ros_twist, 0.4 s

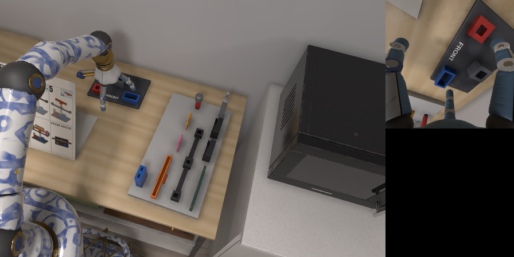R 664 41 68, 0 1 -100, 100 1 0, 142, tips 0 -82 147, 71 41 147, -71 41 147. Base. Camera 61 -369 1018, 49 6 -87, 26 -96 8

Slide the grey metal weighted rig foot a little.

twist: {linear: {x: 0.024, y: 0.012, z: -0.075}, angular: {x: -0.03, y: -0.02, z: 0.00}}
gripper: {position: 0.142}
thumb: {thumb_x: 0.000, thumb_y: 0.000, thumb_z: 0.000}
index: {index_x: 0.000, index_y: 0.000, index_z: 0.000}
middle: {middle_x: 0.000, middle_y: 0.000, middle_z: 0.000}
cmd_vel: {linear: {x: 0.000, y: 0.000}, angular: {z: 0.000}}
